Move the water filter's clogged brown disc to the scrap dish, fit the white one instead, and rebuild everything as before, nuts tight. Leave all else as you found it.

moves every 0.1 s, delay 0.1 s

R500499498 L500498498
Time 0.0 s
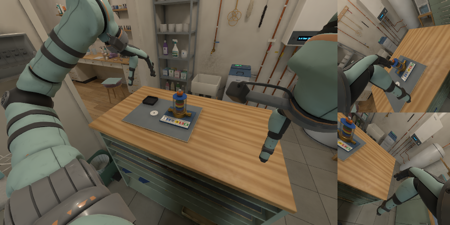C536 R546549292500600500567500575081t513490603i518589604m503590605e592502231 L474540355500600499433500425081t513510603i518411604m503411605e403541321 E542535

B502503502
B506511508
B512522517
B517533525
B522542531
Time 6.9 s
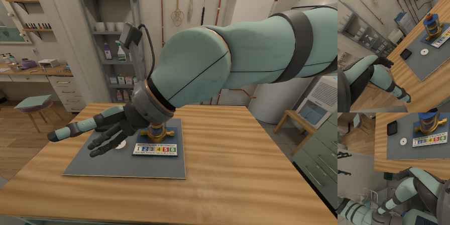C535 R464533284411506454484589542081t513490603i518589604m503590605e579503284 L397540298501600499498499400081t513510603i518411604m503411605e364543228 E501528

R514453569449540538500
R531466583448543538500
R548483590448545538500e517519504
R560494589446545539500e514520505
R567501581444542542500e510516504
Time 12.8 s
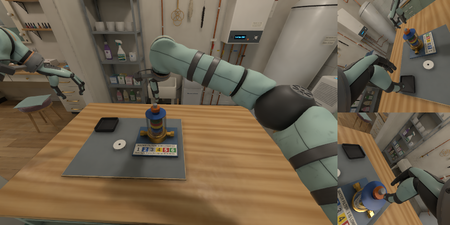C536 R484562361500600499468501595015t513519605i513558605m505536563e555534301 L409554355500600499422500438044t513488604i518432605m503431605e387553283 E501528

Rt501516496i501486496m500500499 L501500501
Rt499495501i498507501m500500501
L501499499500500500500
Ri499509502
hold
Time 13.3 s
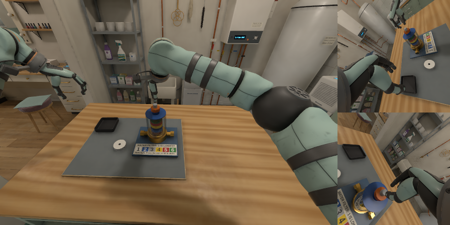C535 R484562361500600500468500595009t513524604i513555605m505536562e554535302 L409555356500600500421500438048t513491604i518430605m503431605e388553285 E501528

hold
L501497497
L502496497
hold
hold
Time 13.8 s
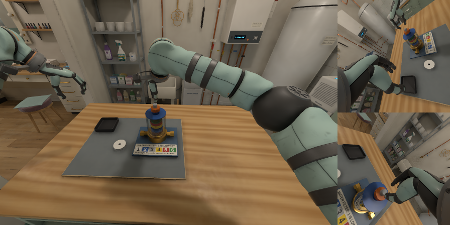C535 R484562362500600500468500595013t512521604i513557605m505536563e554535302 L409554355500600500421500438048t513491604i518430605m503431605e388553285 E501528

R502511499
R503522498 L501498498
R503521498
R502515499
R501508498
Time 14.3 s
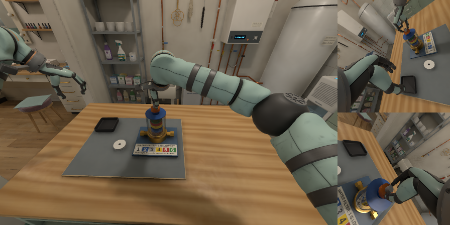C535 R484571361500600500468500595013t512521604i513557605m505536563e556539303 L409554355500600500421500438048t513491604i518430605m503431605e388553285 E501528

hold
hold
Rt501498501
hold
R500500499t501497501
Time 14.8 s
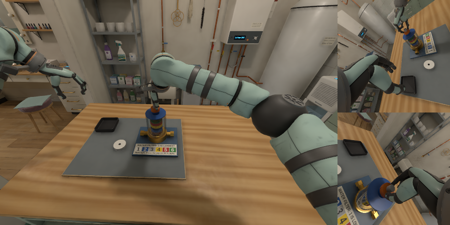C535 R484571362500600500468500595012t512522604i513558605m505536563e556540303 L409554356500600500421500438048t513491604i518430605m503431605e388553285 E501528

R500497499
R501497498t502497501
hold
hold
hold
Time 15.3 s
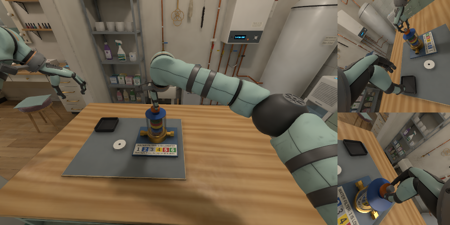C536 R484570361500600500468500595015t513519605i513558605m505536563e556540303 L409554355500600500421500438048t513491604i518430605m503431605e388553285 E501528

R501498499t499501499
hold
Rt499507499i500496500
Rt500505500
Ri500496500
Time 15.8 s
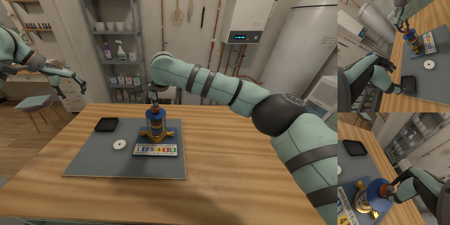C535 R484570361500600500468500595011t513523604i513556605m505536563e556540303 L409554355500600500421500438048t513491604i518430605m503431605e388553285 E501528

Rt500503500i499500500
Rt500504500
Rt500501500i500498500
Rt500507498i501491498m500500499
Rt501507497i502490497m500500498
Rt500506498i501491498m500500498
Rt500507498i501493498m500500498
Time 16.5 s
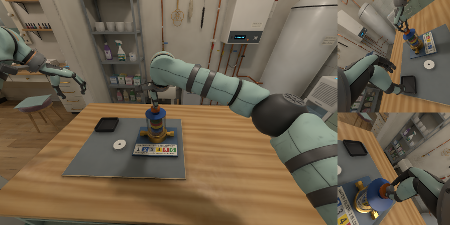C535 R484570361500600500468500595005t513526604i513551605m505536561e556540303 L409554355500600500421500438048t513491604i518430605m503431605e388553285 E501528

Rt501508498
Rt501509498i501492498m500500498
Rt501510497
R501497499t501511497i502490497
Rt501513496i502489496
R501496498t501514496i502488496m500500499
Rt502515495i502487495
R501495498t502516495i502486495
R501494498t502517494i502485494
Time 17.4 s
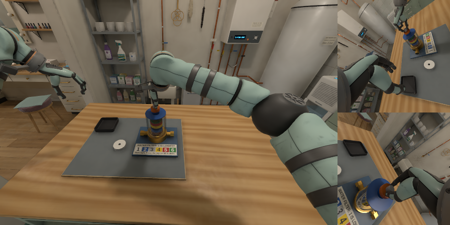C536 R484570361500600500468500595004t513526604i513550605m505536558e556539303 L409554355500600500421500438048t513491604i518430605m503431605e388553284 E501528

R501493498t502518494i503484494m500501499
R501493498t502519493i503483493
R501492498t502521492m500500499
R501495498i503481492m500500499
R501497499t503522491i504481491
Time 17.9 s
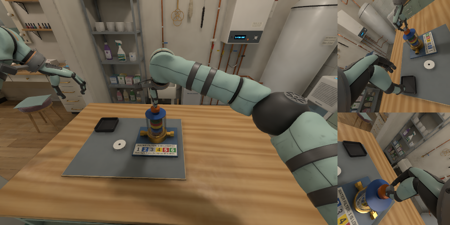C535 R484568361500600500468500595004t513527604i513550605m505537557e556538303 L409554355500600500421500438048t513491604i518430605m503431605e388553285 E501528

R502498500t503523491i504480491m500500499
R502497499t503523490i504479490
R501496498t503524490i505478490m500500499
R501495498t503525489i505477489
R501494498t503526488i505476488m500500499
